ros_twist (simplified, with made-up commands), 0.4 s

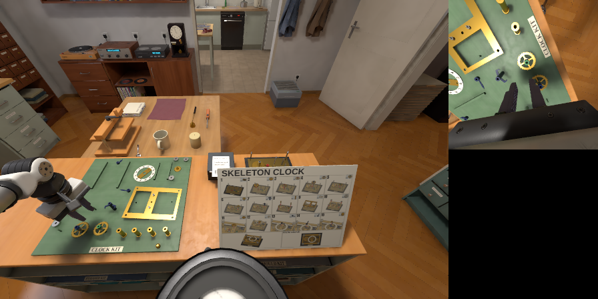R 513 452 109, 0 -2 -100, -96 29 -1, 25. Base. Camera 251 -2 661, 70 -2 -71, -3 -100 0

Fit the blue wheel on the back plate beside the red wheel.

twist: {linear: {x: -0.048, y: 0.093, z: -0.032}, angular: {x: 0.00, y: 0.00, z: 0.00}}
gripper: {position: 0.025}
cmd_vel: {linear: {x: 0.000, y: 0.000}, angular: {z: 0.000}}
